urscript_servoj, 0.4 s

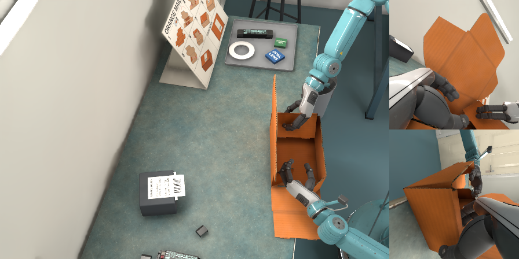R joints 132 34 -146 114 -47 -8 97, 549 -99 864, 64 11 -76, -16 99 1, 45, tips 16 20 124, 20 83 125, 4 77 125. L joints 9 21 -9 113 94 -34 11, 493 92 882, 10 -99 -8, -98 -8 -19, 36, tips 16 -23 124, 21 -72 125, 7 -76 125. Torso joints 205. Base. Camera 578 889 2114, 18 -57 -80, -97 -23 -5
servoj([2.2987, 0.5900, -2.5450, 1.9889, -0.8160, -0.1355, 1.6860]) # right
rq_move(137) # right
set_thumb([0.016, 0.020, 0.124]) # right
set_index([0.020, 0.083, 0.125]) # right
set_middle([0.004, 0.077, 0.125]) # right
servoj([0.1567, 0.3697, -0.1527, 1.9715, 1.6335, -0.5857, 0.1939]) # left
rq_move(158) # left
set_thumb([0.016, -0.023, 0.124]) # left
set_index([0.021, -0.072, 0.125]) # left
set_middle([0.007, -0.076, 0.125]) # left
set_torso([0.205])
set_base([0.000, 0.000, 0.0000])

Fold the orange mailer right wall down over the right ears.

servoj([2.2950, 0.5749, -2.5549, 1.9735, -0.8098, -0.1278, 1.6856]) # right
rq_move(163) # right
set_thumb([0.016, 0.023, 0.124]) # right
set_index([0.021, 0.072, 0.125]) # right
set_middle([0.004, 0.074, 0.125]) # right
servoj([0.1556, 0.3682, -0.1576, 1.9559, 1.6336, -0.5893, 0.2126]) # left
rq_move(157) # left
set_thumb([0.016, -0.021, 0.124]) # left
set_index([0.022, -0.072, 0.125]) # left
set_middle([0.004, -0.073, 0.125]) # left
set_base([0.000, 0.000, 0.0001])
